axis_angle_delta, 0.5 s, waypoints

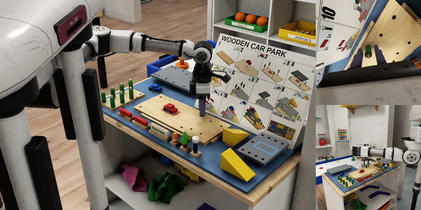R 622 -399 52, 0 0 -100, -99 -13 0, 34. Base. Camera -598 -461 757, 86 16 -49, 16 -99 -4

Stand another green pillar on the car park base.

position: 0.5 0.9 4.4; rotation: 0.00 0.00 1.00 4.4
